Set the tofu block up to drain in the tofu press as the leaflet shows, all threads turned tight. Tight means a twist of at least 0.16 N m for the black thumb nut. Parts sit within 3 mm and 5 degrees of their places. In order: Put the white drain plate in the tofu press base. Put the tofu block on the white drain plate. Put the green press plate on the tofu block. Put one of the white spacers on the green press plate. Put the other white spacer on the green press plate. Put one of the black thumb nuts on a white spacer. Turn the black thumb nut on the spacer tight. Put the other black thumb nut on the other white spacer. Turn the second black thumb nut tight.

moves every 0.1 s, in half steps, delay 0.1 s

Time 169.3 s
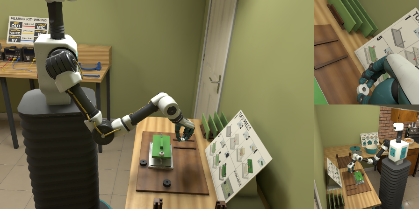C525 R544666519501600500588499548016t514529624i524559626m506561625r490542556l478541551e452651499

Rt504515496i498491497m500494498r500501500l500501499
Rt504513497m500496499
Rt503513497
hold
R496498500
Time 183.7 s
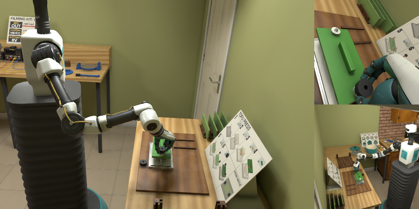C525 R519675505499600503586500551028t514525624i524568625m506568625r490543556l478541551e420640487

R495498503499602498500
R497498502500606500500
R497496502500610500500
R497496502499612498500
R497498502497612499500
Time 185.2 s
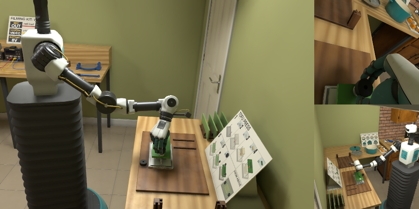C525 R519676505503600498447500415029t515524624i524569626m505568625r490543556l478541551e451627535

R498496501502450503500t500496500i500504500m500504500
R498496501500422500500t500494500i500507500m500507500r500499502l500499501
R497496502500408500500t500495500m501507500r500497503l501498505
R496496500500398500500t500498500i500503500m501504500r500498506l501499504
R496496500500394500500r500499504
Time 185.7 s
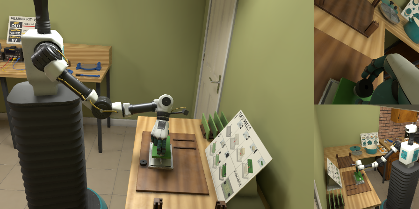C525 R519676505500600500500500400043t515518624i524576626m506576625r490541558l478540554e437643530

R496496500499392498500l500499504
R498496501499392498500r500500502l500499504
R498498501498392501500r500500502
R498496501500392500500r500500502l501500502
R498496501500394500500r500500502
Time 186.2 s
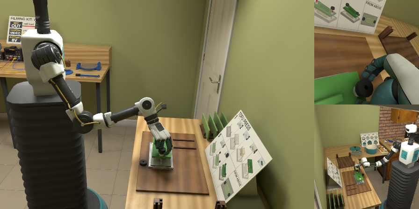C525 R519676505500600499577500436043t515518624i524576626m506576625r490540563l478539558e423652517

R499496503502392499500r500500502
R499496503503392501500r500500502
R498496501503396501500
R498496501502400499500
R500494500502402499500
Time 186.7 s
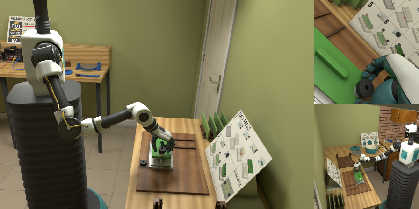C525 R519676505500600499597500526043t515518624i524576626m506576625r490540566l479539560e418644492

R500494500501406502500
R500494500501406502500
R500496500501402502500
R498496501501406502500t500505500i500494500m500495500
R498494504501420502500
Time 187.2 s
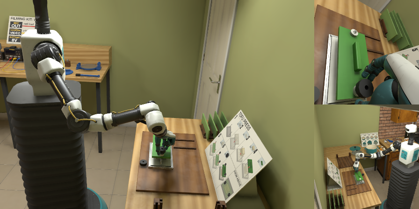C525 R519676505501600499535501594043t515518624i524576626m506576625r490540566l479539560e437631494

R498494504500434500500i500494500
R497494502500440500500t500504500i500494500m500496500
R495494503500458500500t500499500i500494500m500496500
R495494503498480501500i500499499m500496500
Rm500496500
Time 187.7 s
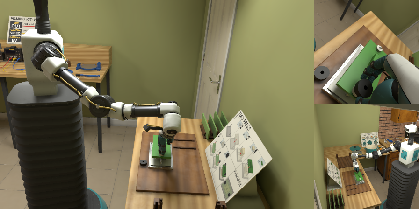C525 R519676505501600500487500599032t515522624i524569626m506569625r490540566l479539560e451621505

Rm500496500
R496496500500500500500t500502500i500499500m500499500
R496496500t500508499i499496500m500497499r500500499l500500499
Rt501513498i499493499m500495498r500500497l500500497
Rt501514497i499492498m500494497l501500497
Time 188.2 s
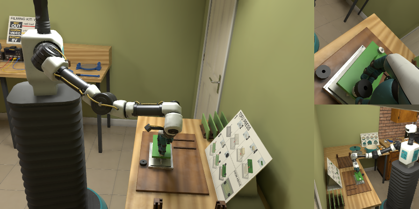C525 R519676505500600500484500599031t515522624i524569625m506567626r490540566l479539559e452619506

Rt501511498i499494499m500494498r500500497
R494496501t501510498r500500497l501501497
hold
Ri499494498r500500497l500500498
Rr500501497l500500498
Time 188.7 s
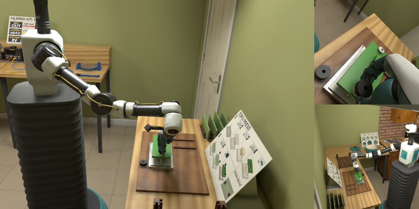C525 R519676505500600500484500599029t515524624i524568626m507567625r490540560l479540554e452619505

hold
hold
R494496499500524500500r500501498l500501498
R494496499500548500500
R494496499499560498500t501511498
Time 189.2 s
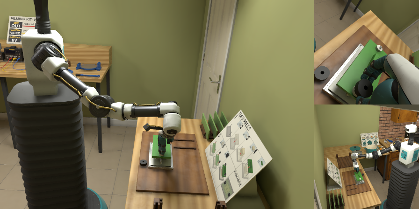C525 R519676505500600500495500600029t514524624i524568625m507567625r490541557l479540552e450622504

R494496499499568498500t502513497i499492498m499493497r499501499l500501499
R496496500500582500500t503515496i499491498m499491497
R496496500502594499500r499501499
R497496502502596499500
R495496503502596499500r500501500
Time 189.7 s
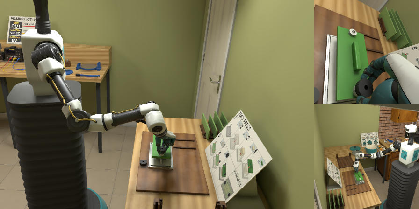C525 R519676505500600499560501580028t514525624i524569625m506568625r490542556l478542551e430635490

R495496503501596497500
R497496502499600498500
R497496502500602500500
R498496504500608500500
R498496504499608498500
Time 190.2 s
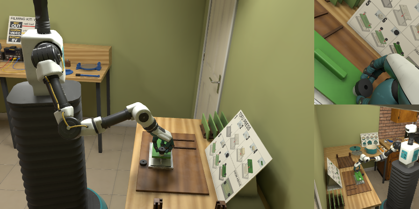C525 R519676505500600500600500505028t515525624i524569625m506568625r490543556l478542551e417646493

R498496504499610498500
R497496502498610501500
R498496504498610501500
R498496504498608501500
R498494504498610501500
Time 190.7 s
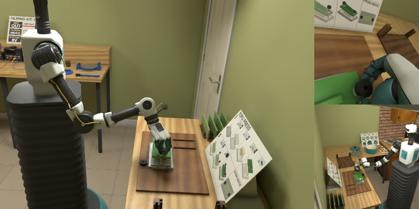C525 R519676505501600501552500415028t515524624i524568625m506567625r490543556l478542551e428650523

R498494504498610501500
R498494504500608500500
R498494504500602500500
R498494504500594500500
R497494502498578501500t501510498i499494498m500495498
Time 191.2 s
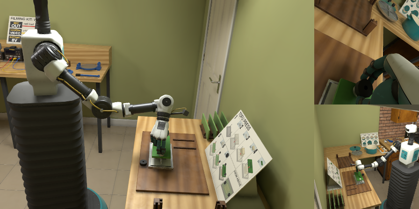C525 R519676505501600500471500404028t515524624i524568625m506567625r490543556l478542551e444637533

R497494502500546500500t500502500i500499500m500499500
R497496502500506500500t500499500i500502500m500502500
R497496502500462500500t501497500i500504500m500503500
R497496502500432500500t501494500i500507500m500508500r500499501l500500501
R497496502500414500500t500494500m500508500r500498503l500499503
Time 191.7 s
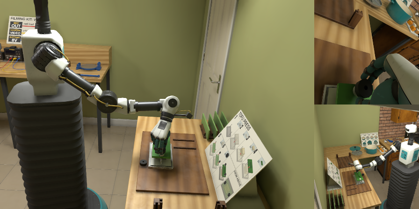C525 R519676505500600500461500408034t515521624i524571625m506570625r490543556l478542551e449630534

R498496501500400500500t500497500r500498506l501497504
R498498501500394500500m500501500r500500505l500499504
R498498501499392498500t500501500r500500503l500500502
R496496500499392498500r500500502l501500502
R496496500500390500500r500500502l501500502
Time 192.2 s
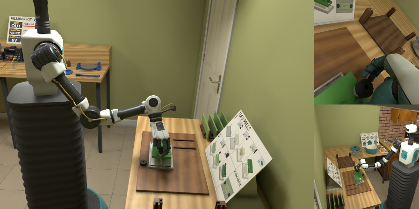C525 R519676505500600500548500412043t515517624i524576625m506576625r490541562l478540555e431648526

R498496501500392500500r500500502
R499496503500392500500r500500502l500500502
R498496501500392500500
R498496501502392499500l500500502
R498496501503394501500r500499501
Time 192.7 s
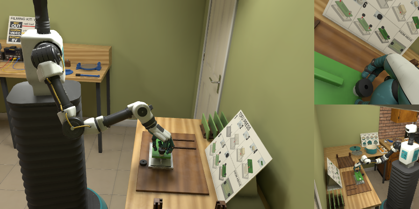C525 R519676505500600499600500490043t515518624i524576625m506576625r490541565l478539558e418650503

R498496501503398501500
R498496501503402501500
R500496500503404501500
R501496502501404502500
R501496502501404502500
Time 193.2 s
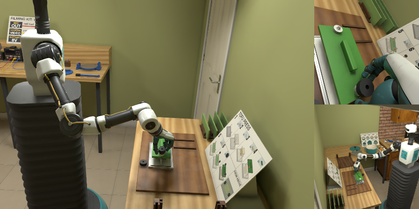C525 R519676505500600499570501572043t515518624i524576625m506576625r490540566l478540560e423638487

R498494501501404502500t500504500i500495500m501495500
R498494501503416501500
R499494503502430499500t500504500i500495500m500495500
R497496502500438500500t500504500i500495500m500495500
R495494503498448501500i500495500m500495500
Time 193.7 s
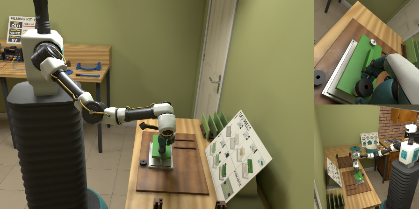C525 R519676505501600500498500600032t515522624i524570626m506570626r490540566l478540560e447624502

R495494503498470501500t500504500i499500500m500499500
R494494501i499498499m500498499
Rt500511498i499495499m500495498r500500498l501500498
Rt501516496i499491498m500492497r500500497
R494494501500502500500t501516496i499491498m500491497r500500497l501500497
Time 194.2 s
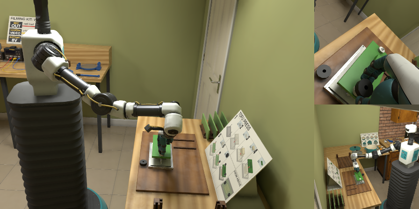C525 R519676505500600500484500599029t515524624i524568625m506568626r490540564l479540558e452619505

R496496500500520500500t501517496i499490498m500490497r500500497
R496496500499542498500r500500497l500500498
R494494501499556498500t501515496i499491498r500500497l500500498
R496494500500562500500t502517496r500500497l500500498
R497496499500574500500r500501497l500501498
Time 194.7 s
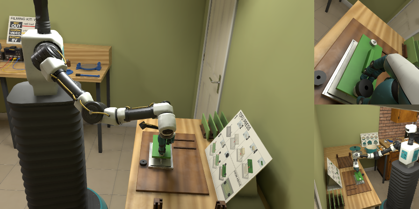C525 R519676505500600499514501599028t513525624i524567626m507568626r490540560l479540555e443628499

R497496502501588497500m499489496l500501498
R497496502501596497500r500501498l500501498
R497494502502596499500
R497496502502600499500
R497496502501600497500t504516495i498490497r500501499l500501499
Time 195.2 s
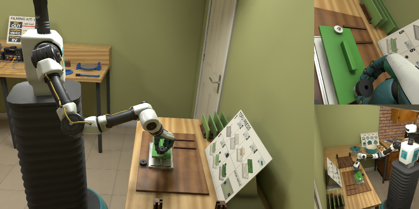C525 R519676505500600500585500553028t514525624i525568626m506568626r490541557l478541552e421640488

R497494502499602498500
R497496502499606498500
R497494502499608498500t503516496r499501499
R497494502500612500500
R497494502498616501500
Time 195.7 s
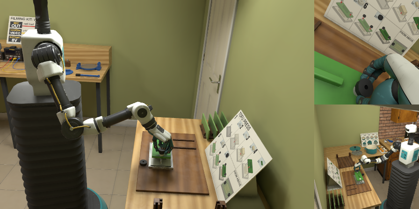C525 R519676505500600501593500462028t515525624i524568625m506568626r490542556l478542551e419651507

R498494504498618501500
R498494504498618501500
R498494504498618501500
R497494502498618501500
R498494504497614499500
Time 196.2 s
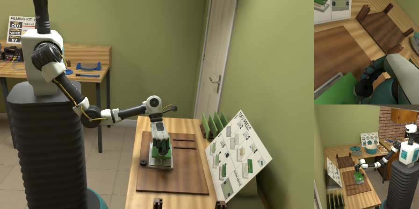C525 R519676505500600501514501401028t516524624i524567625m506567625r490543556l478542551e436644529

R498492504498608501500i498491498m500491497r500501500
R497492502498584501500t501510498i499495499m500495498
R497494502500544500500t500501500i500499500m500499500r500499500
R497494502500496500500t500498500i500502500m500502500r500499500
R497494502500448500500t501496500i500504500m500504500
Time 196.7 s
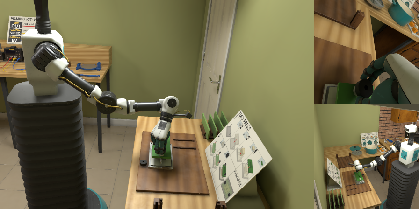C525 R519676505500600500461500408031t515523624i524569626m506569626r490542556l478542551e448632534

R497496502500414500500t501494500i500507500m500508500r500500502l500499501
R497498502500398500500t500494500m500508499r500499504l501498503
R497498499500390500500t499498500m500504500l501498506
R498496501499386498500r500499506l500500504
R498496501499382498500l500500502
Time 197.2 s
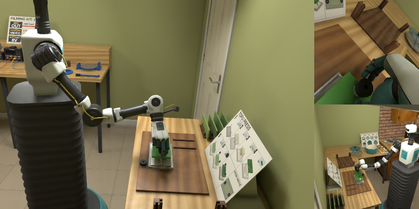C525 R519676505500600500547500412044t515517624i524576626m506577626r490541561l478540556e429649524

R498496501500384500500r500499505l500500502
R498496501500386500500r500500502
R498496501500386500500r500500502
R497496502500388500500l501500501
R497496502502394499500
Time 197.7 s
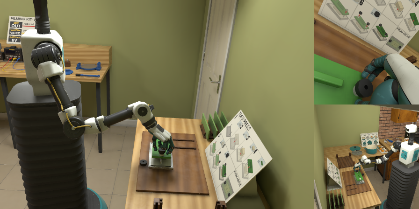C525 R519676505500600498600500494043t515518624i524576626m506576626r490540566l478540558e418649499

R498496501503396501500
R500496500503400501500l500499501
R501496502503402501500
R500496500503402501500
R500496500501404502500
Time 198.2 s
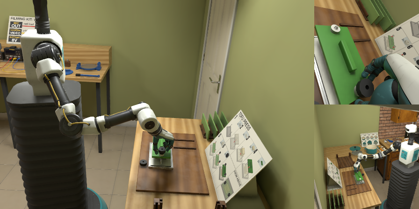C525 R519676505501600499566501575043t515518624i524576626m506576626r490540566l478539559e425637488

R500494500501406502500t500504500i499496500m501496500
R498494504501416502500t500505500i499494500m501494500
R498494504501428502500t500505500i500494500m500494500
R497496502500436500500t500504500i500494500m500494500
R497494502500444500500t500504500i500499500m500494500
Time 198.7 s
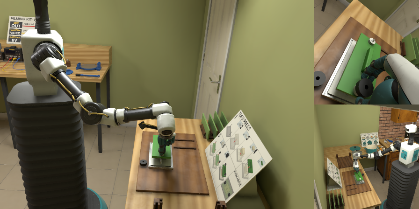C525 R519676505501600500501500600032t515523624i524570626m506569626r490540566l478539559e446625501

R495494503500462500500t500501500m500497500
Rt500505499i500495499m500497499r500500499
Rt500512497i499492498m500495497r500500497l501500498
Rt500513497
Rt500513497i499492498m500494497r500500497l501501497
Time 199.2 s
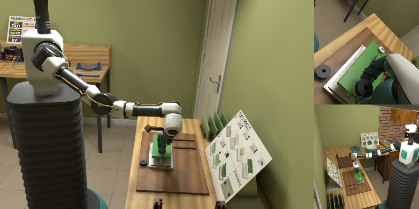C525 R519676505501600500485500599029t515524624i524568625m506568625r490540564l479539558e452619505

R496494500498512501500t500513497m500493498r500500497
R496494500500534500500r500500497l501500498
R496494500499552498500t501514497r500500497l500500498
R494494501499558498500t502515496i499491498m500492497r500500497l500500498
R496496500500568500500t503517496i498490498m499491497l500500498
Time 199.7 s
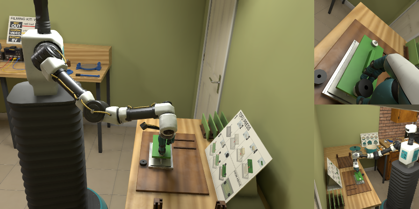C525 R519676505500600499510501599028t514525624i524568625m506568626r490540560l479540555e444626500

R496496500502582499500m499490497r500501497l500501498
R496494500501594497500t504517496l500501498
R497494502501596497500
R497496502502598499500
R497496502502600499500i499489497r500501499l500501499
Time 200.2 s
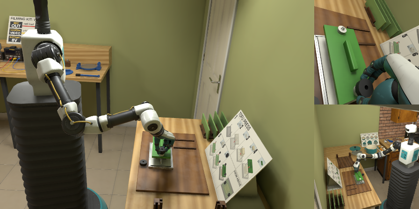C525 R519676505500600499576500565028t514525624i524568626m506568626r490541557l478541552e425637488

R497496502499600498500
R497494502499604498500
R497494502500606500500r499502499
R498494504500610500500
R498494504497614499500
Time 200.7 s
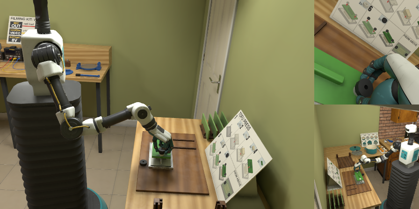C525 R519676505500600501595500470028t515525624i525568626m506567626r490543556l478542551e418651505

R497494502497616499500
R497494502498618501500
R498494504498618501500
R498494504498616501500
R498494504498614501500
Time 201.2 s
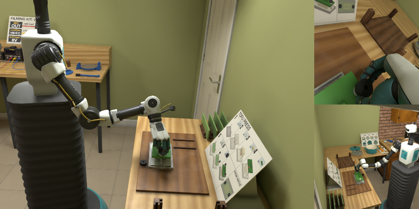C525 R519676505501600501532500405027t515525624i525568626m506567626r490543555l478542551e430649525

R497494502498608501500
R497494502498598501500t502513497i498492498m500493497
R497494502500562500500t501505499i499497499m500498499
R497494502500518500500t500499500i500501500m500501500
R497494502500466500500t500497500i500503500m500503500
